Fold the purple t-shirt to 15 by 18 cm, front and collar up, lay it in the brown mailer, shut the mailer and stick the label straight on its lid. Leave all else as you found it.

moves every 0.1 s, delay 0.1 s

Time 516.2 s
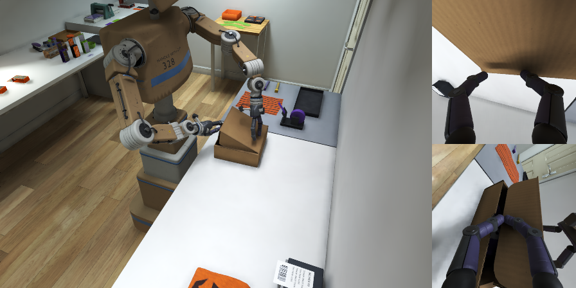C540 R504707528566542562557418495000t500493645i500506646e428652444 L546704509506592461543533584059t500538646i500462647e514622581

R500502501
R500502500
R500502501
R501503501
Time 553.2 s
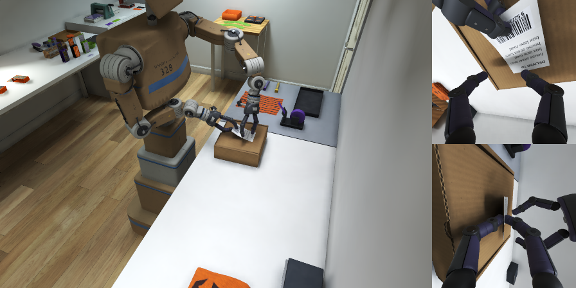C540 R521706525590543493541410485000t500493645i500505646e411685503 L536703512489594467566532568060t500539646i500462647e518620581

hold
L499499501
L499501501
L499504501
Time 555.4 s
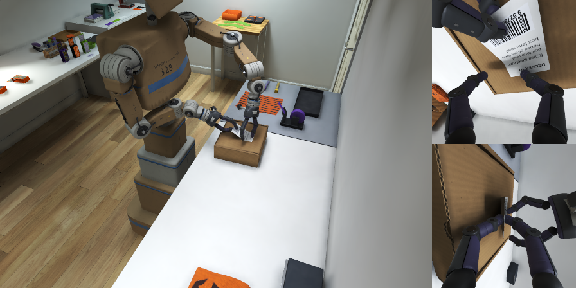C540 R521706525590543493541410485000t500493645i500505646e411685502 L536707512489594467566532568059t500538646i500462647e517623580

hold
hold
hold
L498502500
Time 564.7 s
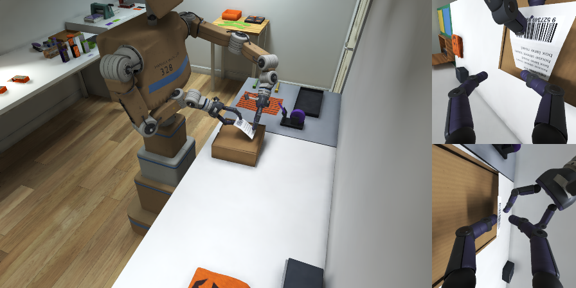C540 R524693524589545493544412484018t500482646i500516647e419684503 L543694513472572436504567574059t500538646i500462647e525628596

Re505500494
Re515499481
Rt500499500e524497471
R499499500e529493469
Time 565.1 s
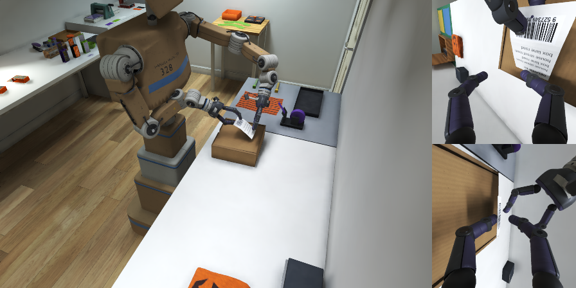C540 R524693525589545493544411484018t500482646i500516647e421684500 L543694513473572436504567574059t500538646i500462647e525628596

Re530490471
Re531488473
R498501500500499501500e521491481 L497499501
R496504499500499502500t500501501e506497489
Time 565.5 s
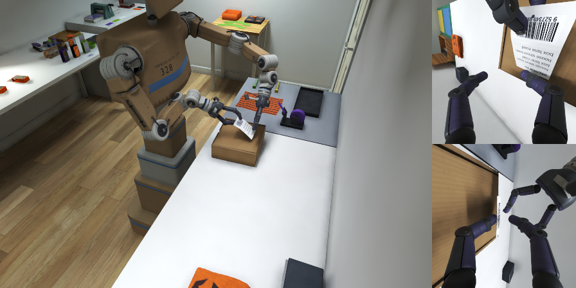C540 R524693524589545493544411484019t500481646i500516647e433681489 L543694513473572437504567574059t500538646i500462647e525628596

R494506500500498502500e495501494 L496499501
R494506500501498502500 L496500501
R495506500501499503500 L496500501
R496505500501499504500 L497501501
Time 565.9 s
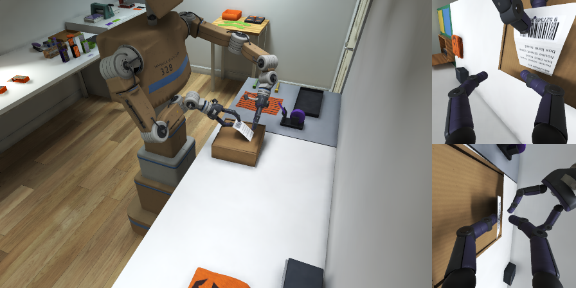C540 R522696524588548495547413485018t500482647i500516647e433680485 L543695513472572436504567574059t500538646i500462647e525628597

R496504501501499505500 L496501502
R496504501502500505500t500500499 L496501502
R496503501502500506500 L496500501
R497502501502500506500 L496500501
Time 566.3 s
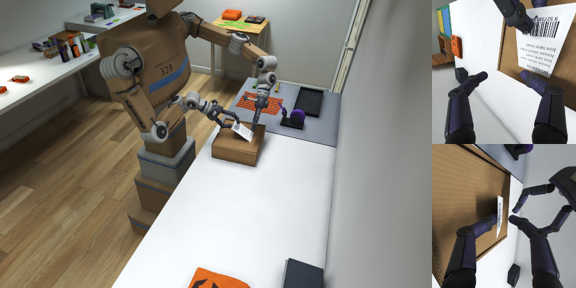C540 R521699524584554497553417483017t500482646i500516647e433681485 L542696513473572437504567574059t500538646i500462647e525629598

R498502501502500506500 L496501501
R498502501502500506500 L496501501
R498502501502500507500 L496501501
R499502500502500507500 L496501501
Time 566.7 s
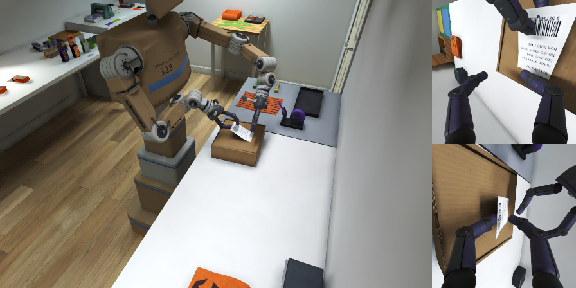C540 R520701525579562499560422481018t500482646i500516647e434680485 L541696513473572437504567574059t500538646i500462647e525630598

R499502500502500507500 L495501501
R499502500503500507500 L495501501
R499501500502500507500 L496501502
R499501500502500507500 L496501502
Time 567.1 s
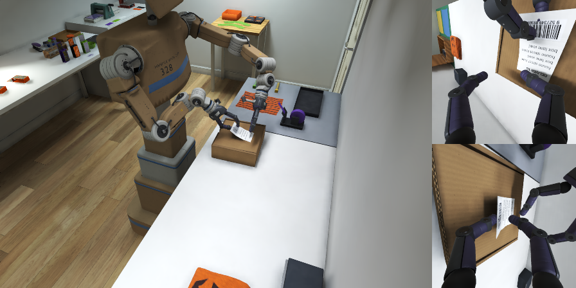C540 R521703525572569501568430478018t500482646i500516647e434680487 L540698513472572437504567574059t500538646i500462647e525631599

R499501500502500507500 L496501501
R499501500502500506500 L496501501
R499500500502500506500 L496501501
R499500500502500506500 L496501501
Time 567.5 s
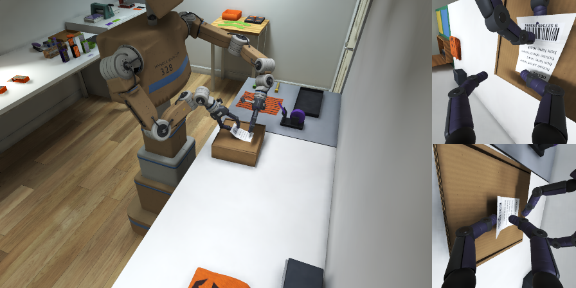C540 R521704525565576503574437477018t500482646i500516647e435680489 L539699514472572437504567574059t500538646i500462647e525632600

R500500500502500506500t500500501
R500500500502500505500 L497500501
R500500500502500505500 L496501501
R500500500502500504500
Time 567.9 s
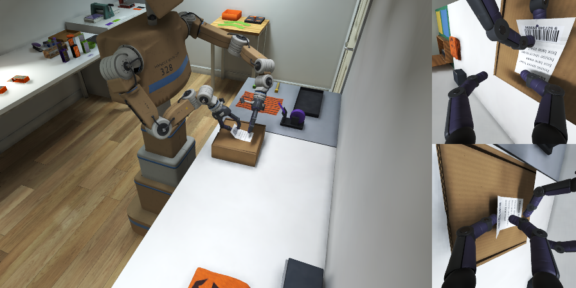C540 R521705524558581505579444475018t500482647i500516647e436680493 L538700514473572437504567574059t500538646i500462647e525633601

R500499500501500504500 L497500500
R500499499501500504500 L497500500
hold
Rt500500499
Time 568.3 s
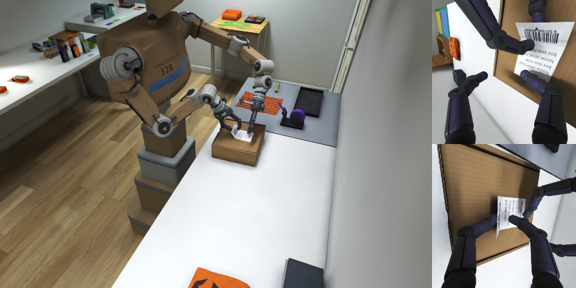C540 R522706524553584507582450474018t500482647i500516647e437679495 L538700514472572436504567574059t500538646i500462647e525634601

hold
R499498500500500500500
L498498501
L497498501
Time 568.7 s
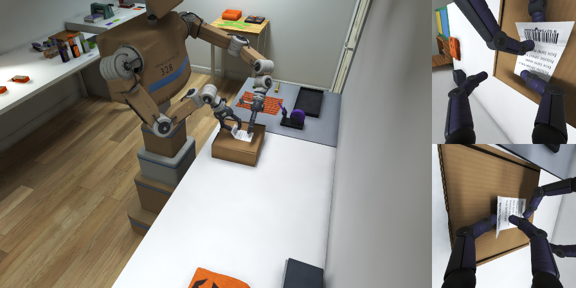C540 R522706524553584507583450474018t500482646i500516647e437679496 L538700514472572436504567574059t500538646i500462647e525634601

R498499500 L495499502
L493499503500501500500
L491499505
L489500505
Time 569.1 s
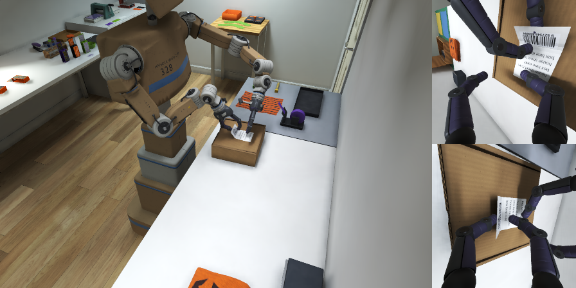C540 R522706524553584507583450474018t500482646i500516647e437679496 L536700515472572437505567574059t500538646i500462647e525634603

R499499500 L489501505
L490501505
L491502505
L492503505500500501500
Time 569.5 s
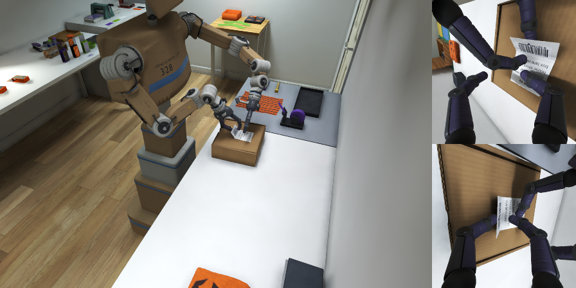C540 R522706524553584507583450474018t500482646i500516647e437679496 L532701517472572437505567574059t500538646i500462647e526637607

R498499500 L493504503
L494504502
L496502502
hold
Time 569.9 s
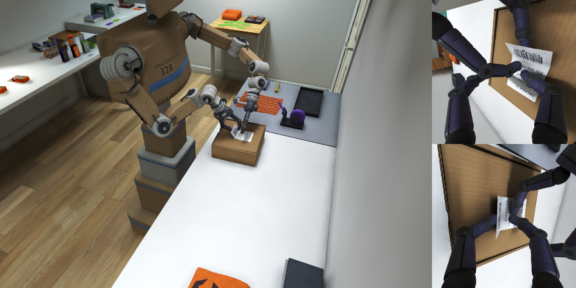C540 R522706524553584507583450474018t500482646i500516647e437679496 L530703518471572437504567574059t500538646i500462647e525639610

Rt500500501
hold
hold
hold
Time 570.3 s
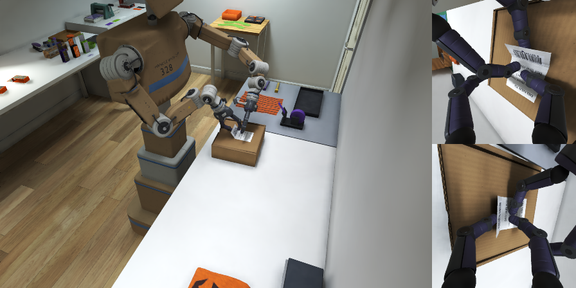C540 R522706524553584507583450474018t500482647i500516647e437679496 L530704518471572437504567574059t500538646i500462647e525639610

R498498500 L499499500
hold
R498498499 L499498499
R498498499t500500499
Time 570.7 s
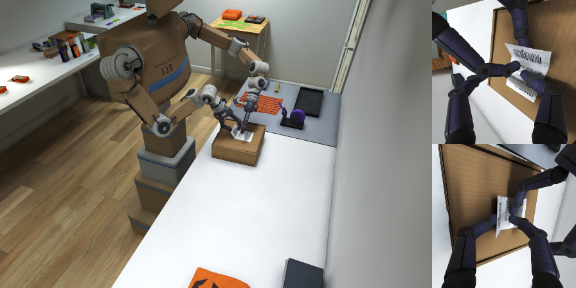C540 R521706524553584507583450474018t500482647i500516647e437679496 L530704518471572437504567574059t500538646i500462647e525639610

hold
hold
hold
L499500501
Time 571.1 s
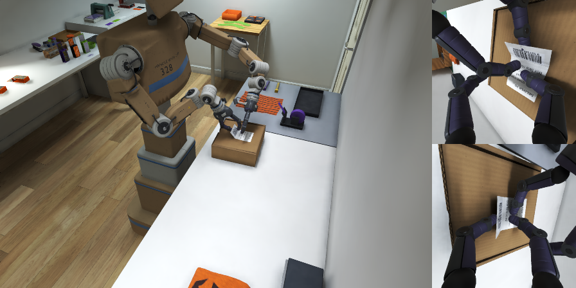C540 R521706524553584507583450474018t500482646i500516647e437679496 L530703518471572437504567574059t500538646i500462647e525639610

L499502500
L498502500
L498502500
L498502500
